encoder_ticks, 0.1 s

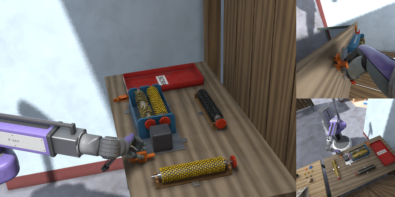R joints 52 88 76 56 -83 -144, 552 -365 41, 67 -19 -72, 29 96 2, 9, tips 15 37 122, 22 61 122, 3 61 123, -12 56 119, -28 59 108. Torso joints 510. Base. Camera -60 -1506 1042, 44 75 -50, 83 -55 -8
2636,3053,76,2683,1106,406,9,15,37,122,22,61,122,3,61,123,-12,56,119,-28,59,108,510,0,0,2048

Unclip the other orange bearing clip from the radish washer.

2635,3045,77,2681,1111,401,0,13,52,116,21,53,120,4,52,119,-12,56,119,-28,59,108,510,0,0,2048
